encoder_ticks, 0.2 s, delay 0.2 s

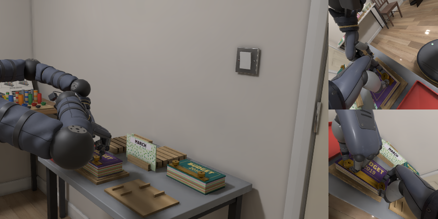R joints 68 46 -76 128 42 -84 67, 471 -112 78, 0 -1 -100, 98 21 0, 7, tips 14 31 123, 17 63 125, 7 44 70, -10 40 62, -21 40 55. L joints 89 32 -98 101 111 -53 -42, 450 6 78, 0 1 -100, 20 98 1, 8, tips 15 -30 124, 15 -63 125, 6 -43 71, -10 -40 63, -21 -39 57. Torso joints 604. Base. Camera 104 -1150 482, 50 84 -21, 86 -51 4
2821,2567,1182,3508,2531,1098,2813,7,14,31,123,17,63,125,7,44,70,-10,40,62,-21,40,55,3062,2414,936,3202,3315,1448,1574,8,15,-30,124,15,-63,125,6,-43,71,-10,-40,63,-21,-39,57,604,0,0,2048

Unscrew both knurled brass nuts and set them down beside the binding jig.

2881,2648,1133,3454,2736,1362,2421,0,17,42,120,17,50,121,7,44,66,-10,41,57,-21,40,53,3271,2403,682,3341,3080,1722,2145,0,17,-41,121,17,-52,122,6,-43,66,-10,-41,58,-21,-39,53,603,0,0,2048
